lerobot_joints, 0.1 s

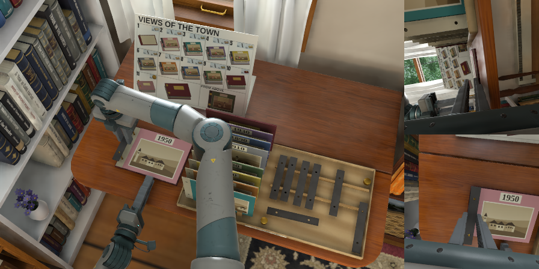R joints 89 23 -89 71 -91 89 87, 735 -136 61, 0 0 -100, -63 -78 0, 23. L joints 15 4 -55 112 -25 -39 -55, 575 -169 24, 80 -59 -6, -5 5 -100, 12. Torso joints 572. Base. Camera -27 -204 1305, 48 -12 -87, -32 -94 -4
{"right_j1.pos": 88.8, "right_j2.pos": 23.4, "right_j3.pos": -88.9, "right_j4.pos": 71.2, "right_j5.pos": -91.2, "right_j6.pos": 89.2, "right_j7.pos": 86.6, "right_grip.pos": 18, "left_j1.pos": 15.4, "left_j2.pos": 4.0, "left_j3.pos": -54.9, "left_j4.pos": 111.7, "left_j5.pos": -25.2, "left_j6.pos": -38.7, "left_j7.pos": -54.8, "left_grip.pos": 10, "t1.pos": 572.0, "forward.pos": 0.0, "left.pos": 0.0, "turn_left.pos": 0.0}

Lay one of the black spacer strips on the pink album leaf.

{"right_j1.pos": 88.6, "right_j2.pos": 23.4, "right_j3.pos": -89.0, "right_j4.pos": 71.2, "right_j5.pos": -91.3, "right_j6.pos": 89.0, "right_j7.pos": 86.6, "right_grip.pos": 0, "left_j1.pos": 15.4, "left_j2.pos": 4.0, "left_j3.pos": -54.9, "left_j4.pos": 111.7, "left_j5.pos": -25.2, "left_j6.pos": -38.7, "left_j7.pos": -54.8, "left_grip.pos": 10, "t1.pos": 572.0, "forward.pos": 0.1, "left.pos": 0.1, "turn_left.pos": 0.0}
